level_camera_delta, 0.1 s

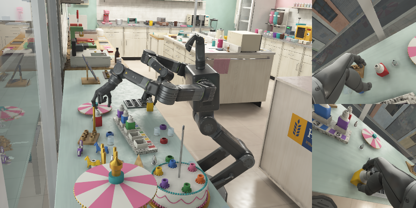R -8 672 1830, 1 100 0, -100 1 -7, 39, tips 15 20 124, 23 74 125, 6 74 125, -10 40 62, -21 39 56. L -271 589 1534, 0 100 0, 89 0 45, 58, tips 14 -11 124, 24 -83 126, 6 -83 126, -10 -40 66, -21 -39 60. Base. Camera 724, 2 35 94, 100 -5 0

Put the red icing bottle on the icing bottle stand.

R492464508500500500485t501513497i500492499m500493498r500500497l500500499 L476508519500500500499t500500500i500500500m500500500r500500500l500500500 B500500500
